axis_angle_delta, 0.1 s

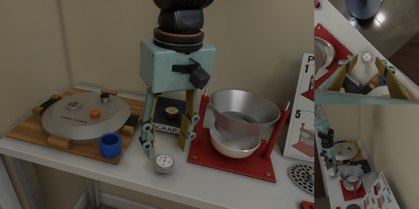R 488 -414 79, 0 -1 -100, 80 60 -1, 75. Camera 421 -17 425, 21 -83 -51, -96 -27 6

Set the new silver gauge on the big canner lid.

position: 0.0 0.0 0.0; rotation: 0.94 0.32 -0.08 0.4
